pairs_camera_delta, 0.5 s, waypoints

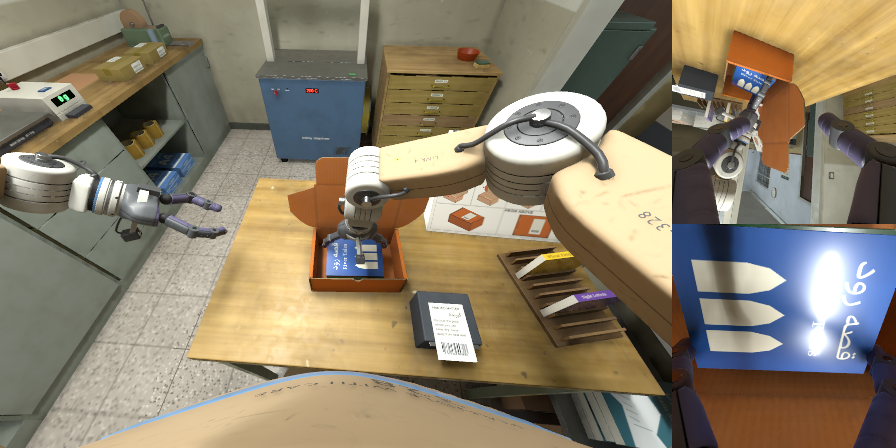R 50 58 642, 0 41 91, -100 -1 0, 126, tips 0 -82 141, 0 80 143. L -249 -12 484, 72 19 67, -44 -62 65, 62, tips 0 39 146, 0 -39 147. Base. Head 0 52. Camera 1465, 0 -62 -79

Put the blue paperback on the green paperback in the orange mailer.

R: position x=+0 y=+9 z=+22 rotation rx=+0.4 ry=+0.0 rz=-0.1 thumb thumb_x=+0 thumb_y=-5 thumb_z=-3 index index_x=+0 index_y=+4 index_z=-3 | L: position x=+0 y=+0 z=+0 grip=+1 thumb thumb_x=+0 thumb_y=+0 thumb_z=+0 | base forward=+0 left=+0 turn_left=+0.0
